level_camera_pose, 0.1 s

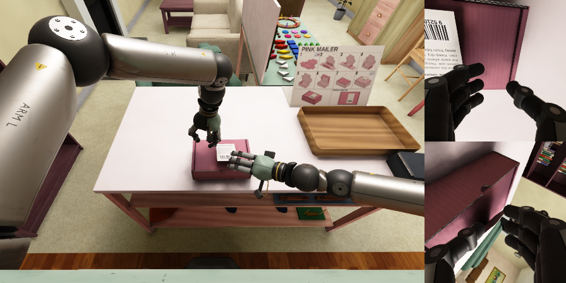R 83 566 351, -76 43 49, -58 -79 -21, 25, tips 0 -23 145, 23 19 146, 0 20 147, -23 19 146. L -32 549 441, -13 99 3, -99 -13 -3, 29, tips 0 24 145, 23 -23 147, 0 -23 147, -23 -22 146. Base. Head 0 52. Camera 1485, 0 79 62, 100 0 0
R521641338424543549442421479025t500500500i500500500m500500500r500500500 L492637360487599503401487497029t500500500i500500500m500500500r500500500 B500500500 E500500

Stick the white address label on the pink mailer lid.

R521643338425546546441421483025t500500501m500501500
